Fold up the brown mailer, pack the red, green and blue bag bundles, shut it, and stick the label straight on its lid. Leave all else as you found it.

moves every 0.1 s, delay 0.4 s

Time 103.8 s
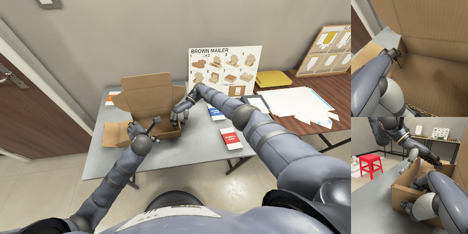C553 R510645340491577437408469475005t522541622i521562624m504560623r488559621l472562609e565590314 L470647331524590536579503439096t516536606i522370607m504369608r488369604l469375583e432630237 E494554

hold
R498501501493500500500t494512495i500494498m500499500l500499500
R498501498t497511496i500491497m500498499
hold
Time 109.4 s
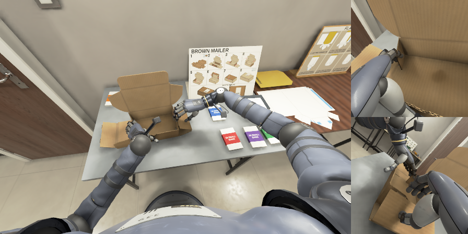C554 R512637344451587488416450479048t515515624i521578625m504578625r488579621l472581609e603594297 L468647331522590537579506438096t515536606i521371608m503371609r488369604l469375583e431630236 E494554

R495503499504500484500t500503500
R496503499504500483500t500504500e497480515 Lt501500500m516522506
R497504499504500482500t500504500 Lt500499500
R498506500504500482500t500504500 Lt501499499
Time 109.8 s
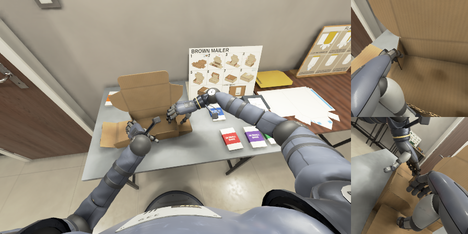C554 R505639342459591490412458478057t515508624i521579625m504579625r488580621l472581609e600594299 L468647331522590537579506439096t515537606i521371608m503371609r488369604l469375583e431630236 E494554

R499509500505500483500t500503500 Li478488482
R500508500504500486500t500503500 Lm516522506
R501504501 Lm517521506
Lt501501499
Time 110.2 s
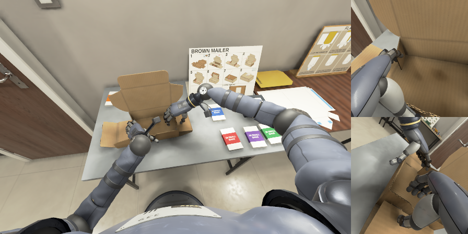C554 R505641342484599496404483477053t515512625i521579625m504579625r488580621l472581609e598586306 L468646331522590537579506438096t515537606i521371608m503371609r488369604l469375583e431630236 E494554

R501501500500500500500
Li478487483
hold
Rt499499499 Lt500501499m518521507
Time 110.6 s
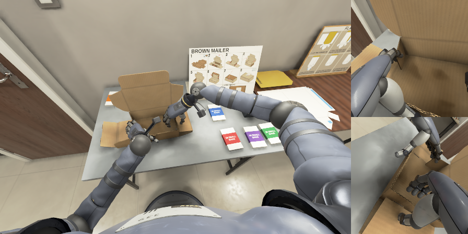C554 R506644342500600500403500476049t515515625i521579625m504579625r488580621l472581609e594582310 L468647331522590537579506439096t515536606i521371607m503371608r488369604l469375583e431630236 E494554

hold
R500499500t500499500 L501499499
L502498499i478489483
hold
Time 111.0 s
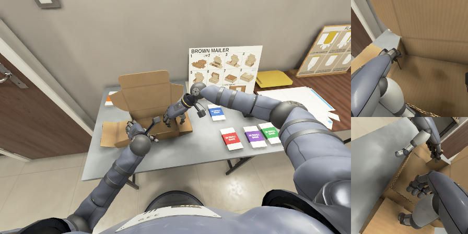C554 R506644342500600500403500476049t515515625i521579625m504579625r488580621l472581609e594582310 L468646331522590537579506438096t515537605i521370607m503370608r488369604l469375583e431630236 E494554

Rt500499500
Rt500499500
Li478489484
R501499499499501504500t500491500i500508500m500508500r500508500l500508500
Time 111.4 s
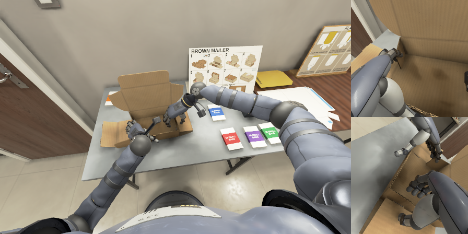C554 R506643342500600500403500476050t515514624i521579625m504579625r488580621l472581609e594582310 L469646331522590537579506438096t515537605i521369607m503370608r488369604l469375583e431630236 E494554

R503497499497501512500t500480499i500516500m500517500r500516500l500515497
R507494499496501519500t500474498i500518500m500519500r500516500l500516495
R510492501495501522500t501478497r500512500 Lm518521507
R512491503495501523500t501486497r500506500 Li478490484
R513491503495501522500
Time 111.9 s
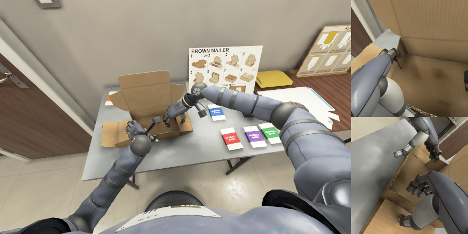C554 R506643342496600499403496477059t515510624i521584625m504583625r488584622l472587610e595583309 L469646331523590537579506438096t515537605i521370607m503370608r488369604l469375583e432630236 E494554

R515493504496500521500t500499500e509515483
R516494503496500520500t500502501 Li478489485
R516497504496500518500t500505502
R516499503496500517500t500506502
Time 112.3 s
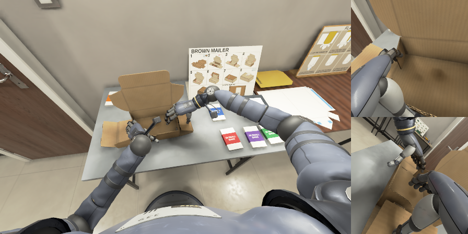C554 R508639342465593492409464480096t515485622i521599625m504599625r488599622l473597606e601590301 L469646331522590537579506438096t515537605i521370607m503370608r488369604l469375583e431630236 E494554

R514501503497500514500t500507502 Li478490485
R513504503498500510500t500506502
R511505502499500507500t500505501
R511506502499500504500t500504501
